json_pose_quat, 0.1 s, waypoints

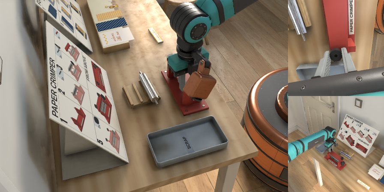R 705 -5 100, 0 0 -100, -100 2 0, 26. Camera 1067 576 765, -24 -65 -72, -91 42 -7
{"arm": {"position": [0.705, -0.005, 0.100], "rotation": [0.001, 0.700, -0.714, 0.001], "gripper": 0.026}}

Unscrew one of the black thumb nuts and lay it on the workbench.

{"arm": {"position": [0.704, -0.006, 0.100], "rotation": [0.001, 0.924, -0.382, 0.001], "gripper": 0.016}}
